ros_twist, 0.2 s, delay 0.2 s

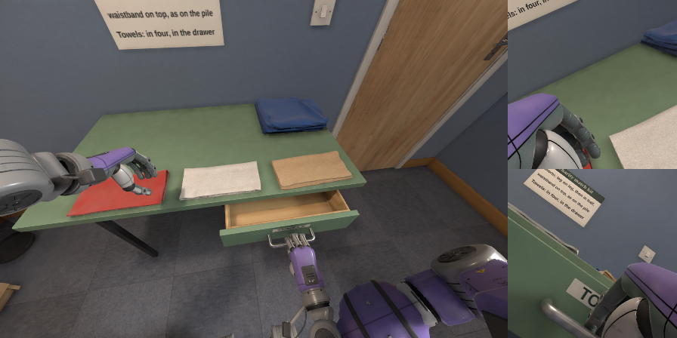R 336 -146 693, 74 0 -67, 67 0 74, 3, tips 15 39 124, 20 57 125, 4 57 126, -13 60 121. L 463 202 918, 9 -21 -97, -100 0 -9, 33, tips 15 -23 124, 21 -70 125, 4 -71 125, -13 -71 122. Base. Head -9 49. Camera 182 -12 1245, 65 -10 -75, -15 -99 0

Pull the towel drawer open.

right_twist: {linear: {x: -0.087, y: 0.000, z: 0.000}, angular: {x: 0.00, y: 0.00, z: 0.00}}
right_gripper: {position: 0.000}
right_thumb: {thumb_x: 0.000, thumb_y: 0.000, thumb_z: 0.000}
right_index: {index_x: 0.000, index_y: 0.000, index_z: 0.000}
right_middle: {middle_x: 0.000, middle_y: 0.000, middle_z: 0.000}
right_ring: {ring_x: 0.000, ring_y: 0.000, ring_z: 0.000}
left_twist: {linear: {x: 0.000, y: 0.000, z: 0.000}, angular: {x: 0.00, y: 0.00, z: 0.00}}
left_gripper: {position: 0.033}
left_thumb: {thumb_x: 0.000, thumb_y: 0.000, thumb_z: 0.000}
left_index: {index_x: 0.000, index_y: 0.000, index_z: 0.000}
left_middle: {middle_x: 0.000, middle_y: 0.000, middle_z: 0.000}
left_ring: {ring_x: 0.000, ring_y: 0.000, ring_z: 0.000}
cmd_vel: {linear: {x: 0.000, y: 0.000}, angular: {z: 0.00}}
head: {pan: 0.00, tilt: 0.00}
